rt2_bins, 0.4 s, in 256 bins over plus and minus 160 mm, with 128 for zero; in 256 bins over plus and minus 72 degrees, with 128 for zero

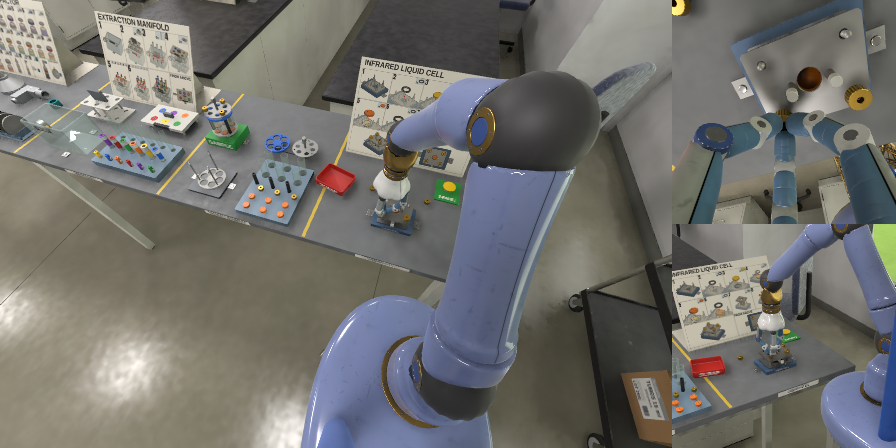R 468 107 77, 0 1 -100, -85 -53 0, 5, tips 0 -10 147, 9 5 146, -9 6 146. Base. Camera 7 164 703, 52 10 -85, 18 -98 0

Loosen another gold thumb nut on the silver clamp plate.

0 128 128 128 128 128 160 244 128 128 128 128 128 129 127 128 128 128 128 128
